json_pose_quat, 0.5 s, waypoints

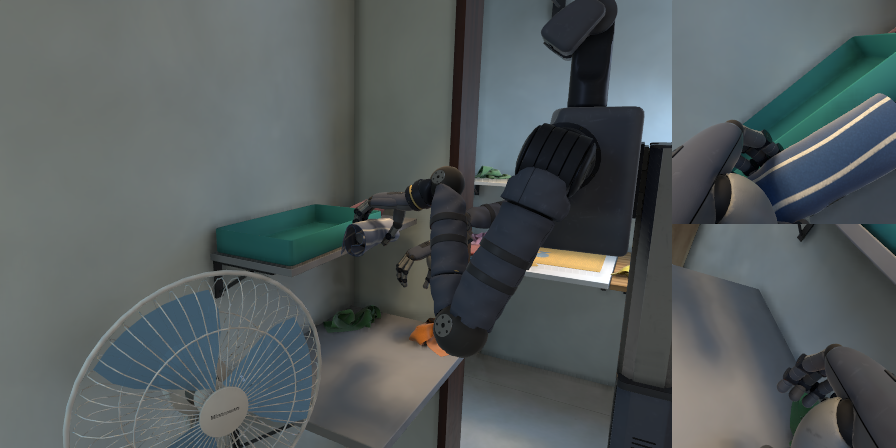R 472 -175 952, 13 12 -98, 71 68 18, 52, tips 14 14 124, 21 80 125, 4 80 125, -12 81 122, -28 83 109. L 464 109 1162, 44 -1 -90, -90 2 -44, 51, tips 15 -15 125, 21 -82 126, 4 -80 125, -12 -78 121, -28 -76 109. Base. Camera -50 1109 1419, 52 -83 -21, -85 -53 0
{"right": {"position": [0.472, -0.175, 0.952], "rotation": [0.035, 0.392, 0.916, 0.082], "gripper": 0.052, "thumb": [0.014, 0.014, 0.124], "index": [0.021, 0.080, 0.125], "middle": [0.004, 0.080, 0.125], "ring": [-0.012, 0.081, 0.122], "little": [-0.028, 0.083, 0.109]}, "left": {"position": [0.464, 0.109, 1.162], "rotation": [0.156, -0.680, 0.698, -0.160], "gripper": 0.051, "thumb": [0.015, -0.015, 0.125], "index": [0.021, -0.082, 0.126], "middle": [0.004, -0.080, 0.125], "ring": [-0.012, -0.078, 0.121], "little": [-0.028, -0.076, 0.109]}, "base": [0.000, 0.000, 0.000]}

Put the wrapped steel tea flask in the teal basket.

{"right": {"position": [0.473, -0.175, 0.952], "thumb": [0.015, 0.014, 0.124]}, "left": {"position": [0.521, 0.129, 1.239], "rotation": [0.173, -0.676, 0.694, -0.179], "gripper": 0.036, "thumb": [0.017, -0.045, 0.117], "index": [0.021, -0.063, 0.123], "middle": [0.004, -0.072, 0.123], "ring": [-0.012, -0.075, 0.121]}}
